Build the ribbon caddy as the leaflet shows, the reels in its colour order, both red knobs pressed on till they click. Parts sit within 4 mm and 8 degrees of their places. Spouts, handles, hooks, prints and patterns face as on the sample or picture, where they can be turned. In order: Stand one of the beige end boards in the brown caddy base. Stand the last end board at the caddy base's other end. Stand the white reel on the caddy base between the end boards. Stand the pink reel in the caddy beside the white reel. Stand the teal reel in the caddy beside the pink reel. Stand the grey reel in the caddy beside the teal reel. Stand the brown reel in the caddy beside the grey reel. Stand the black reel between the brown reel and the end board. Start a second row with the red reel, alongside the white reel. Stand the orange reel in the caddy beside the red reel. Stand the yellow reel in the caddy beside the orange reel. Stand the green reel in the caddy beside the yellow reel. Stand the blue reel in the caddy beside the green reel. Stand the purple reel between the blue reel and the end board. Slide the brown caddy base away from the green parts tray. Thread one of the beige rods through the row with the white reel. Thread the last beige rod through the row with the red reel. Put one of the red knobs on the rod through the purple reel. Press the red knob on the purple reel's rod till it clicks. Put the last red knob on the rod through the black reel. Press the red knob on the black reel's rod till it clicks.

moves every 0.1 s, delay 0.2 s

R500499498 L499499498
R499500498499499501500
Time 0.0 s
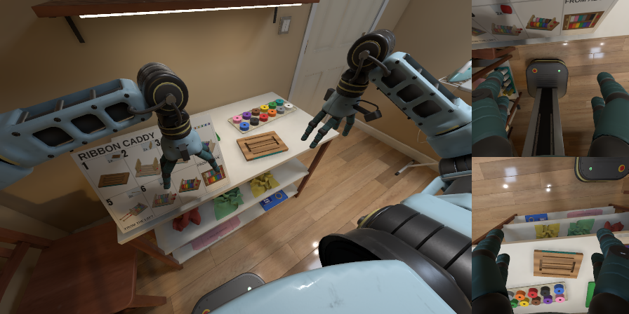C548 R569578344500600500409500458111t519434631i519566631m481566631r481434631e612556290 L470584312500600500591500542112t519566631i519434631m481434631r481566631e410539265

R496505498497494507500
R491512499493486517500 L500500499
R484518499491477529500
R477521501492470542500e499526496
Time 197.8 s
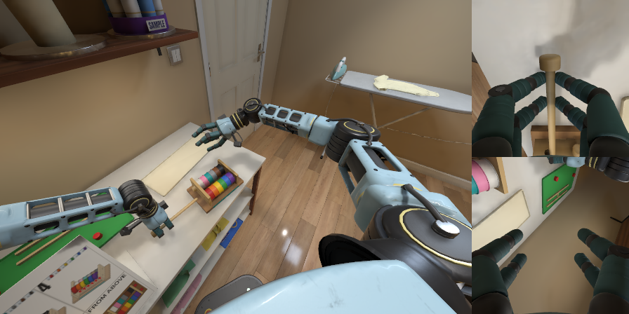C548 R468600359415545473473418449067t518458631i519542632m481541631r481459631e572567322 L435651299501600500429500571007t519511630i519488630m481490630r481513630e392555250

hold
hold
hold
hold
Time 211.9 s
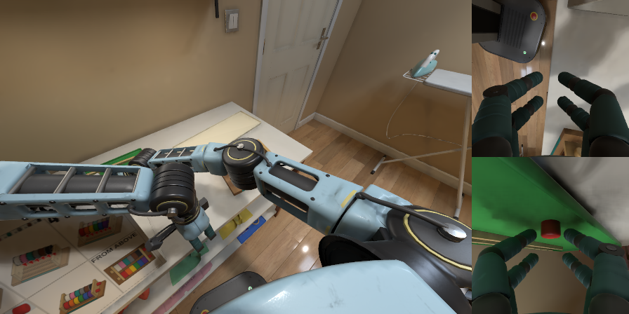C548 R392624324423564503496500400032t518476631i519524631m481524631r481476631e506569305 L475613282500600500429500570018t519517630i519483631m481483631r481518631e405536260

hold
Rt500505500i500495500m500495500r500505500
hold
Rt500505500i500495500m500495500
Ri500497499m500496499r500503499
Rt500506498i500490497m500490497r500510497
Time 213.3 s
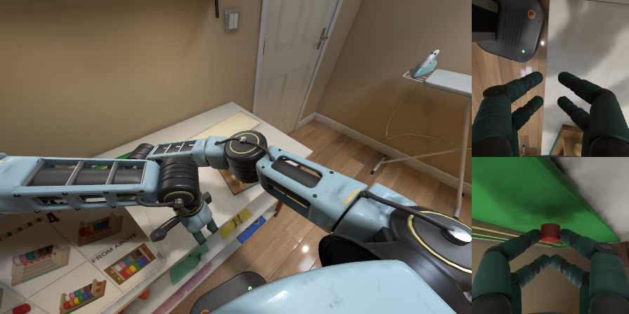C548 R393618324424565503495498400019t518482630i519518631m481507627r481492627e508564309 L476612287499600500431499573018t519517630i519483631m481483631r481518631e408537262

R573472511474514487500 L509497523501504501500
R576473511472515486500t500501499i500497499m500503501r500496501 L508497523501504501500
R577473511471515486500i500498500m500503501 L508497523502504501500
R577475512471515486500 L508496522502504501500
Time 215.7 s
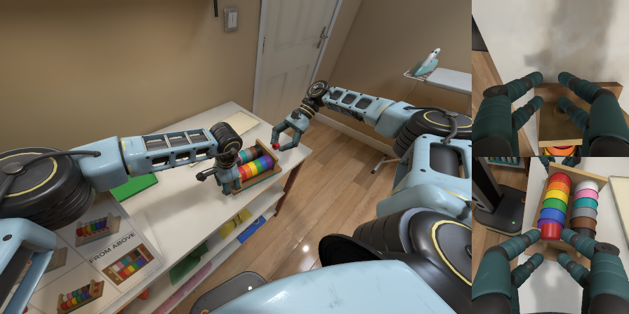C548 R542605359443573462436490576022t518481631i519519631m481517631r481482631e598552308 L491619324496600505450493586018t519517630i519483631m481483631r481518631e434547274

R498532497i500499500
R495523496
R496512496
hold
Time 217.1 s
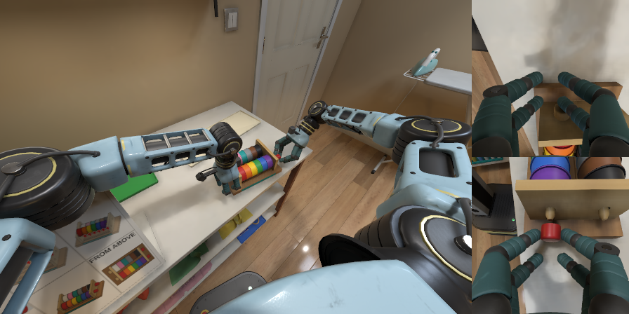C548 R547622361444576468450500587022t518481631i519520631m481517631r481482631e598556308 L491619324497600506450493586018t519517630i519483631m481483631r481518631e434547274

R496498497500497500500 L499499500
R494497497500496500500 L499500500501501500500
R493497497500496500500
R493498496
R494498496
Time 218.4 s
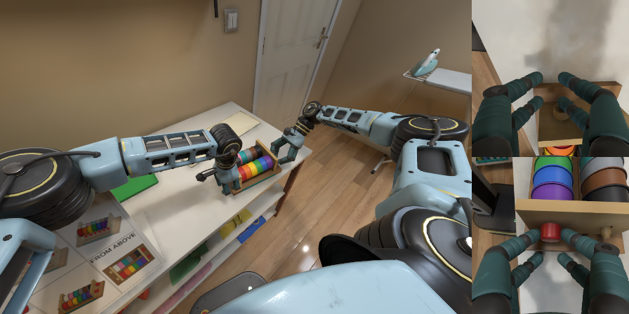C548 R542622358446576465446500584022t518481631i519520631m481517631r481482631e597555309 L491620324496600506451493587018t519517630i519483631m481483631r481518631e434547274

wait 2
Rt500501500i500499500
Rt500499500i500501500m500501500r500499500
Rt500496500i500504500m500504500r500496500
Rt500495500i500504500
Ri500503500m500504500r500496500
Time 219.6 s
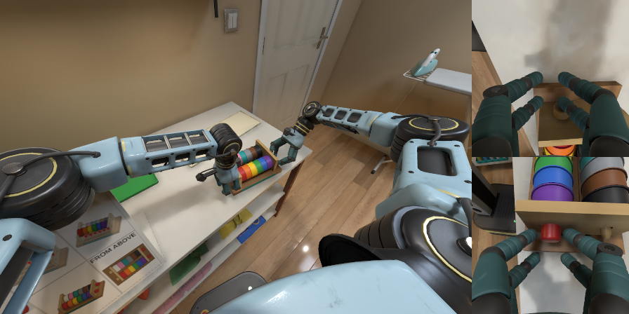C548 R542622358446576465446500584031t518476631i519523631m481522631r481478631e597555309 L491620324496600506451493587018t519517630i519483631m481483631r481518631e434547274

R511501505500504500500
R510500504500504499500
R506500502
hold
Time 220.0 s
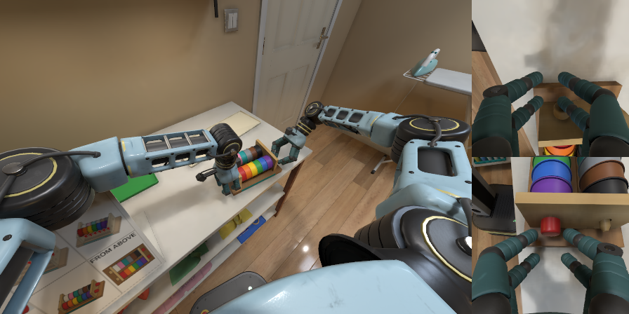C548 R544623360445576466448500585030t518477631i519523631m481523631r481477631e597555309 L491620324496600506451493587018t519517630i519483631m481483631r481518631e434547274

hold
R500499499
hold
Rt500504500i500494499m500496500r500504500
hold
Ri500494500
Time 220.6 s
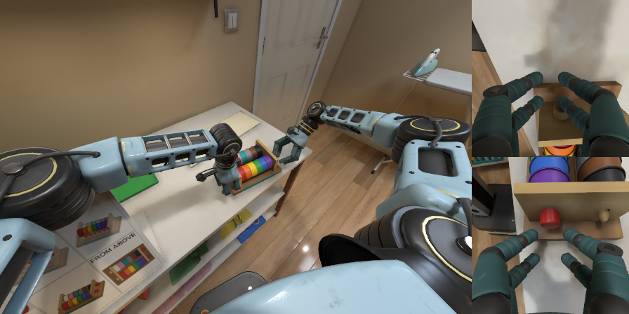C548 R546623361445577468450500587030t518477631i519523631m481523631r481477631e597555308 L491620324496600506451493587018t519517630i519483631m481483631r481518631e434547274

Rt500504500i500495500m500496500r500504500
Ri500496500m500496500r500504500
Rt500504500i500495500r500504500
Rt500504500i500495500m500496500r500504500
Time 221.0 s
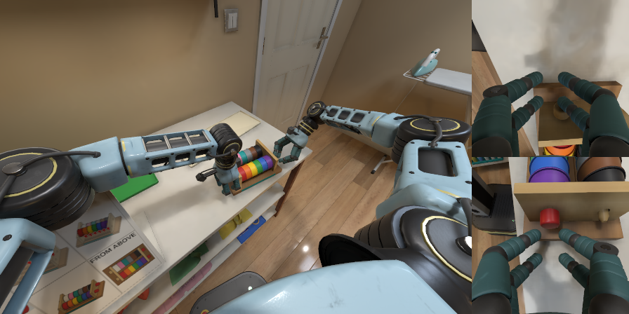C548 R546623361445577468450500587019t518482631i519517631m481519631r481481631e597555308 L491620324496600506451493587018t519517630i519483631m481483631r481518631e434547274

Ri500495500m500496500r500504500
Rt500504500i500496500r500504500
Rt500504500m500496500r500504500
Rt500499500m500499500r500501500
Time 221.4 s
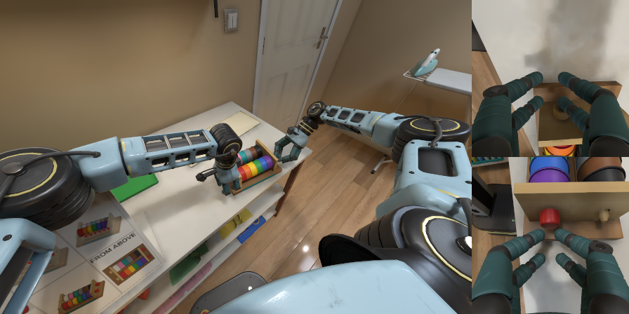C548 R546623361445577468450500587009t518486631i519512631m481514631r481486631e597555308 L491620324496600506451493587018t519517630i519483631m481483631r481518631e434547274

Rt500506497i500488494m500488495r500512495
Rt500501500i500499500m500498500r500502500
Rt500507498i500489495m500490496r500511496
Rt500513494i500481489m500481490r500519489
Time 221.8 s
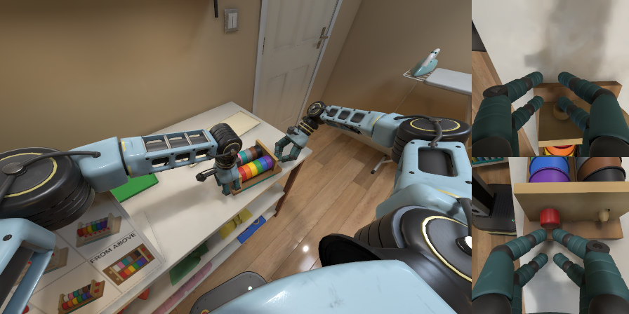C548 R546623361445577468450500587003t518489630i519508630m481510630r481490630e597555308 L491620324496600506451493587018t519517630i519483631m481483631r481518631e434547274

Rt500519490i500473482m500473483r500527482
Rt500498501i500503501m500502501r500498501
R498499498t500498501i500502501m500501501r500499501 L499499499
R496498497t500498501i500502501m500502501
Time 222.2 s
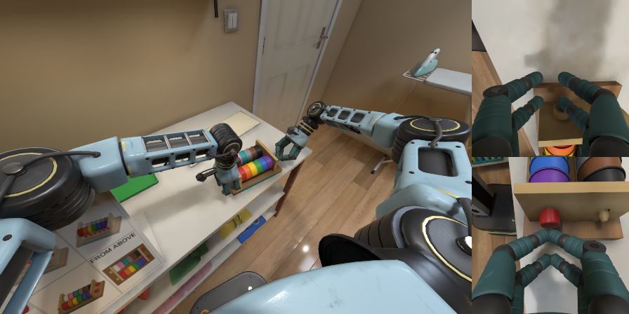C548 R546623361445577468450500587000t518493629i519503628m481505629r481495629e597555308 L491620324496600506451493587018t519517630i519483631m481483631r481518631e434547274

R496498496 L498499498
R496498496t500504498i500493497m500493496r500508496 L499499498
R496499496t500507496i500490494m500489494r500511494 L501499499
R495499496t500507497i500490495 L503500500
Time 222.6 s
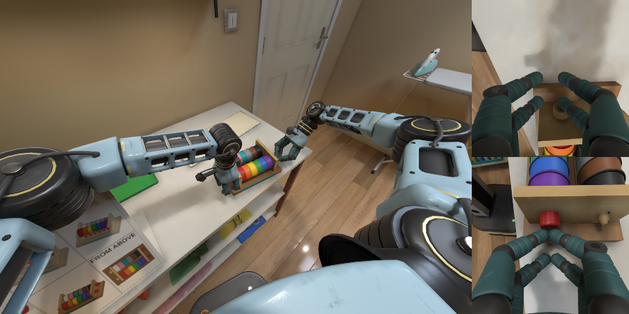C548 R545623360445577468450500587000t518491630i519506629m481508630r481493630e598555308 L491620324496600506451493587018t519517630i519483631m481483631r481518631e434547274

R494499496t501508497i500489494m500488494r500512494 L504500501r500500501
R493499496t501511495i500484492m500483491r500517491 L505500501500500500500t500501501
R492499495t501512495i500483491m500481490r500519490 L506500502
R490499494r500518490 L508500502
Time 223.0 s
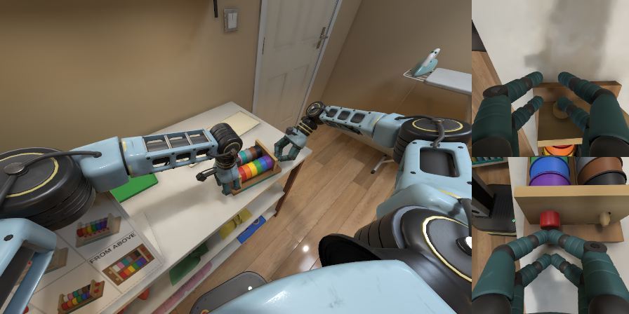C548 R545623360445577468450500587000t518492629i519504628m481506629r481495629e598555308 L491620324496600506450493586018t519517630i519483631m481483631r481517631e434547274

R489499493i500484491m500482490 L509501503
R488499493t501511495i500485492m500483491r500517491 L510501503
R488500493500499501500t501510495m500484491r500516491 Lr500502501
R488500494t501510496i500486493m500484492r500515492
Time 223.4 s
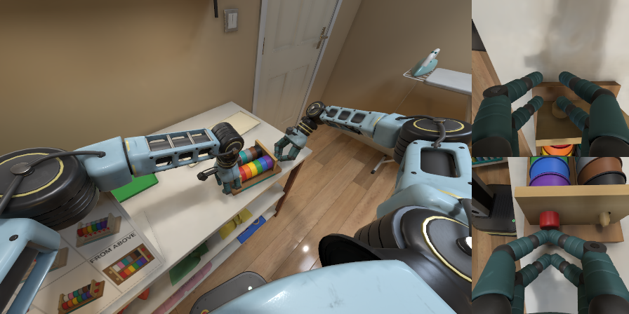C548 R545622360445577468451500587000t518493629i519503628m481506629r481495629e598555308 L491620325495600506449492586019t519518631i519483631m481483631r481516631e435548275

R490500495 L507500500r500503501
R492500496i500485492m500483491r500517490 L504499498r500504501
R495500497 L501499497
R497500498 L498499497r500503501
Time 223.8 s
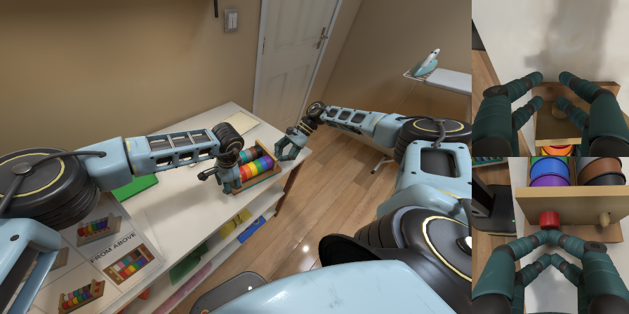C548 R545622360444577468451500587000t518492629i519503628m481506629r481495629e598555308 L491620325495600506448492585019t519518631i519483631m481483631r481516631e436548275

Ri500486493m500484491r500516491 L498499497
Rt501509496m500485492r500515492 Lr500502501
Ri500487493r500514492 Lr500502501
Rt501508497i500488494m500486493r500513493
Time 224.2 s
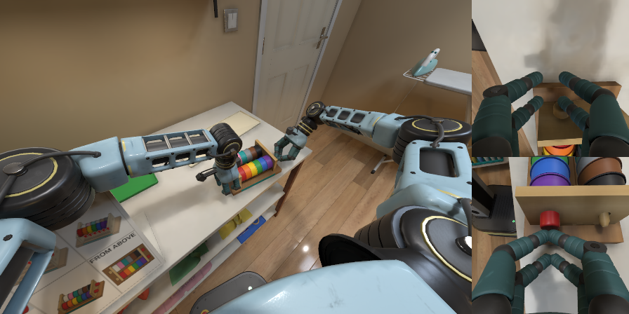C548 R544622360444576468450500587000t518493629i519503628m481506629r481495629e598555308 L491620324496600506450493586019t519518631i519483631m481483631r481518631e434547274

Rm500487494
Rt500507497i500489495r500512494
Rm500488494 Lr500500501
R499500499t500502499i500496498m500494497r500505497 Lr500499500
R500500500t501492501i500509501m500507500r500492500 L498500499
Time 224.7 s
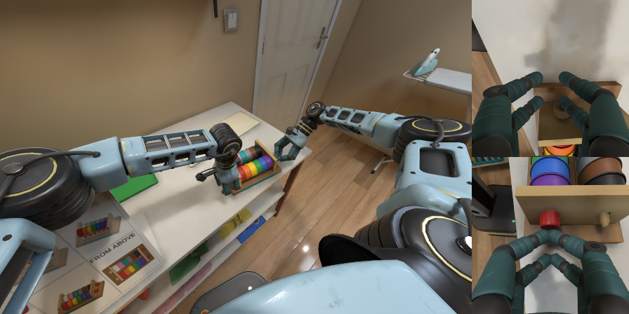C548 R544623360444576468450500587000t518493629i519504628m481506629r481495629e598555308 L491620324496600506450493587019t519518631i519483631m481483631r481519632e434547274

Rt501485502i500518503m500516502r500483502 L497500498
Ri500518503m500516502r500483502 L497500498r500499499
R500499499t500489501
Rt500496500 L499499498
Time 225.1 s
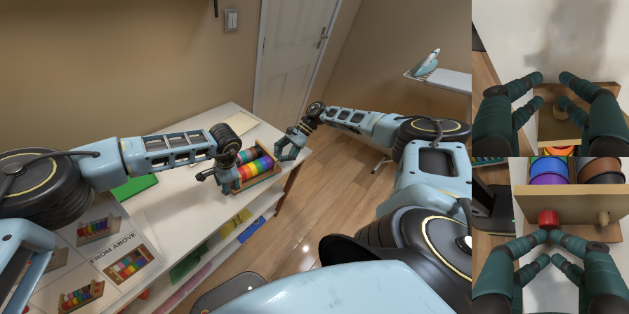C548 R545623360444576468450500587006t519487630i519509629m481511630r481490629e598555308 L491620324496600506450493587019t519518631i519483631m481483631r481518632e434547274

R498499498i500503500 L499499498
R496499496
R494499495
R494499495
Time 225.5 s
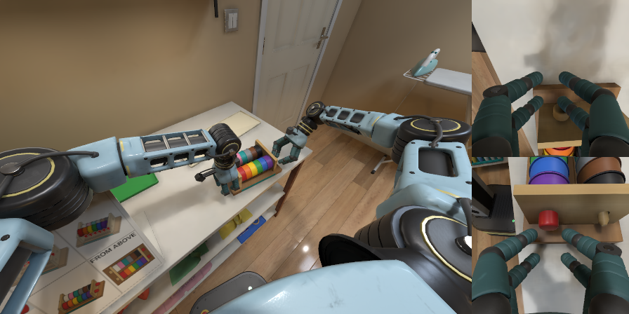C548 R545623360444576468450500587029t519477631i519522631m481522631r481477631e598555308 L490620324496600506450493587019t519518631i519483631m481483631r481517631e433547274

R494499496
R494500496
hold
hold
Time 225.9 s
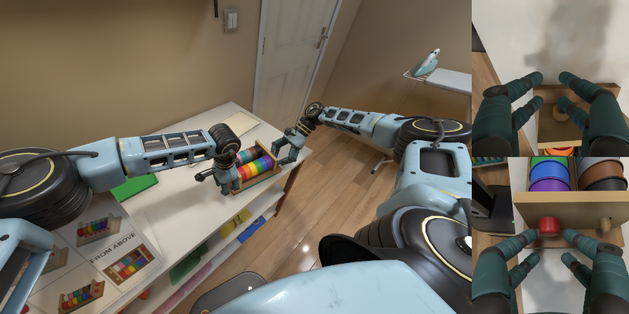C548 R543623359444577468450500587029t519477631i519523631m481523631r481477631e598555308 L490620324496600506450493587019t519518631i519483631m481483631r481517631e433547274

R499499498
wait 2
Rt500504500i500496500m500496500r500504500
hold
Rt500501500i500497499m500496499r500503499
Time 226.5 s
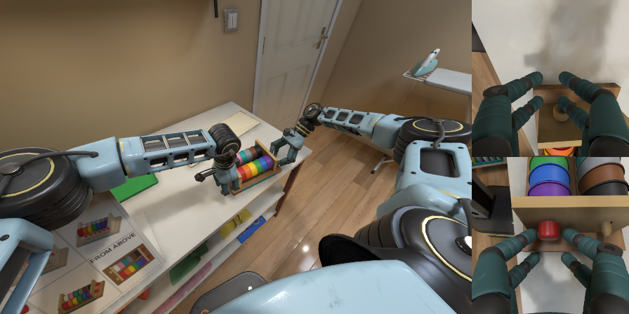C548 R542623358444577468450500587029t519477631i519523631m481523631r481477631e598555308 L490620324496600506451493587019t519518631i519483631m481483631r481517631e433547274

Rt500505499i500491498m500491498r500508498
Rt500502500i500496499m500497499r500503499
Rt500506499i500492498m500492498r500508498
Rt500509497i500487495m500490496r500511496
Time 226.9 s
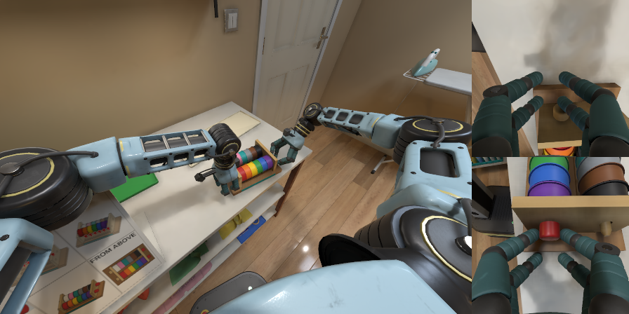C548 R542623358444577468450500587023t519480631i519519631m481518631r481481630e598555308 L490620324496600506451493587019t519518631i519483631m481483631r481517631e433547274

Ri500487496r500510497
Rt500507498i500489497m500495499r500505499
R501499500t500505499i500492498m500501501r500498501
R503499500t500503499i500494498m500504502r500495502
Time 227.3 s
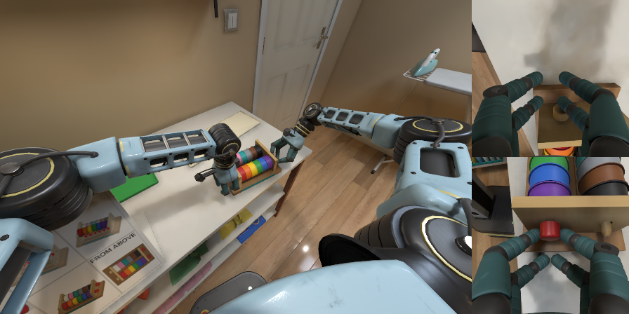C548 R542623358444577468450500587019t519482630i519518631m481507627r481492627e598555308 L490620324496600506451493587019t519518631i519483631m481483631r481517631e433547274

R504499501t500502500i500495499m500505502r500494502
R504499501i500496499m500505502r500495502
Ri500497499m500505501r500496501
Rt500502499m500504501r500497501
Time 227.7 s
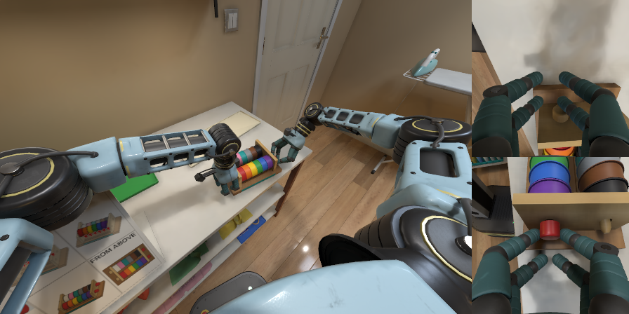C548 R543623359444576468450500587021t519481631i519518631m481511629r481488629e598555308 L490620324496600506451493587019t519518631i519483631m481483631r481517631e433547274

hold
Rr500498501
Rt500501500i500498500
L499499498
Rt500501500i500499500r500500499 L495495496
Rt500499500i500501500m500501500 L491491494
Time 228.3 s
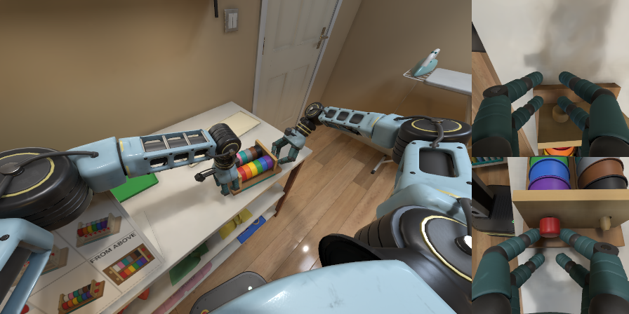C548 R543623359444577468450500587022t519481631i519519631m481515630r481484631e598555308 L490620324496600506451493587019t519518631i519483631m481483631r481517631e433547274

Rt500497500i500503500m500503500r500497500 L491484494
R501498499t500495499i500505499m500505500r500495500 L493480495
R507496503m500506500r500494500 L496477496
R514492507t500498500i500503500m500506501r500494501 L497476496
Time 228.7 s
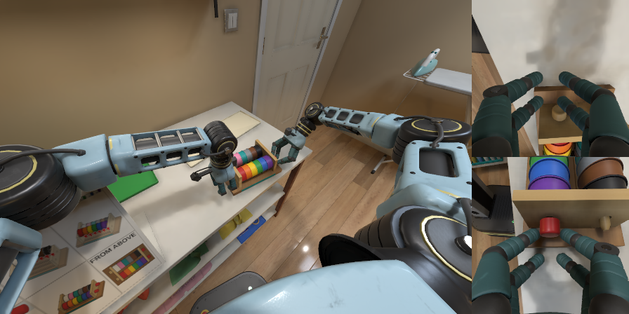C548 R543623359444577468450500587025t519479631i519520631m481516630r481483630e598555308 L488616322496600506451493587019t519518631i519483631m481483631r481517631e430545273

R515477509502499500500m500505501 L498477494
R510464511505497500500r500497501 L498477493
R500467519515491501500i500501500 L497478490
R491481529526484501500 L497478488
